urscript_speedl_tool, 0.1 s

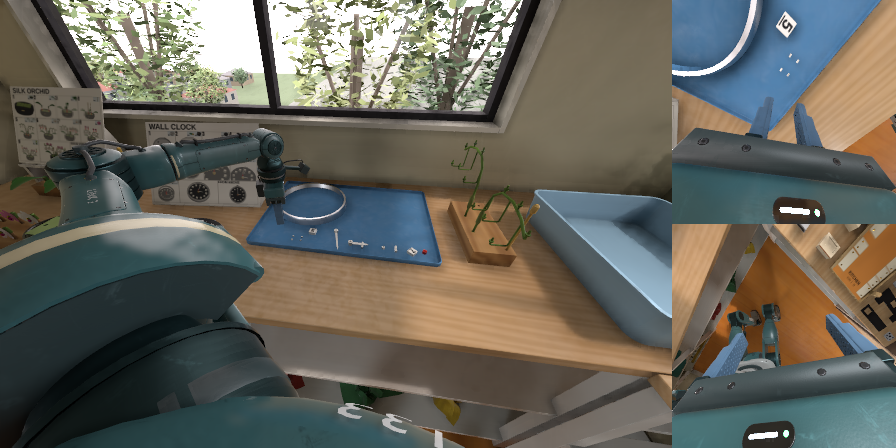R 447 89 -81, 0 100 0, 71 0 -71, 110. L -162 394 540, 0 100 -1, 21 -1 -98, 30. Base. Head 45 38. Camera 492, 0 62 79, 100 0 0

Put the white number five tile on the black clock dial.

speedl(in_tool([0.000, 0.000, 0.000, 0.00, 0.00, 0.00]), a=5) # right
rq_move(0) # right
speedl(in_tool([0.218, -0.077, 0.051, -0.02, 0.06, 1.01]), a=5) # left
rq_move(185) # left
set_base([0.000, 0.000, 0.00])
set_head([0.00, 0.00])
